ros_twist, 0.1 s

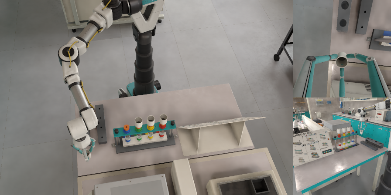R 586 -625 128, 1 0 -100, 64 77 0, 34, tips 0 -24 199, 19 11 199, -21 12 199. Base. Camera 1296 -630 1624, -50 25 -83, 44 90 1

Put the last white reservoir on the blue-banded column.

twist: {linear: {x: -0.014, y: 0.198, z: 0.136}, angular: {x: -0.01, y: -0.03, z: 0.11}}
gripper: {position: 0.019}
thumb: {thumb_x: 0.000, thumb_y: 0.000, thumb_z: 0.000}
index: {index_x: 0.000, index_y: 0.000, index_z: 0.000}
middle: {middle_x: 0.000, middle_y: 0.000, middle_z: 0.000}
cmd_vel: {linear: {x: 0.000, y: 0.000}, angular: {z: 0.00}}
